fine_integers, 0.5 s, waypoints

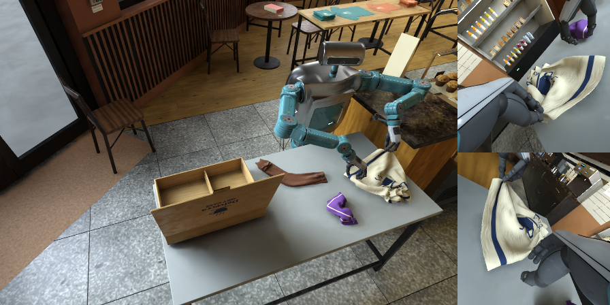R 564 -88 81, 0 0 -100, 63 78 0, 28, tips 16 25 125, 21 68 126, 4 68 125. L 493 173 113, 0 0 -100, -98 20 0, 0, tips 15 -38 125, 23 -48 125, 5 -50 126. Base. Camera 1227 -977 1162, -67 22 -70, 33 95 -2
56440,-8792,8141,10501,29576,-50,2820,1559,2463,12468,2100,6790,12569,422,6776,12545,49345,17346,11263,-19797,24362,11,0,1453,-3798,12526,2344,-4808,12500,473,-4957,12554,0,0,0

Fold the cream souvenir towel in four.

52525,-5782,3478,12743,28702,-43,2517,1559,2663,12468,2100,6690,12569,422,6676,12545,49353,17352,11261,-19800,24356,12,49,1730,-6111,11651,1906,-3434,11895,496,-4278,12202,-6,-11,0
